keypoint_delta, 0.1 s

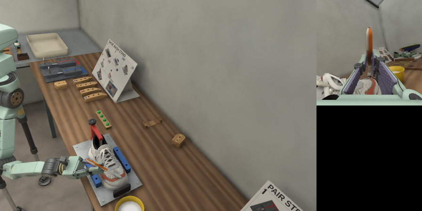R -147 769 546, 90 -40 -19, -11 22 -97, 12. Base. Camera 916, 8 61 79, 99 -13 0

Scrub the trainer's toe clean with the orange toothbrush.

R492489513500505488503499512 B500500500
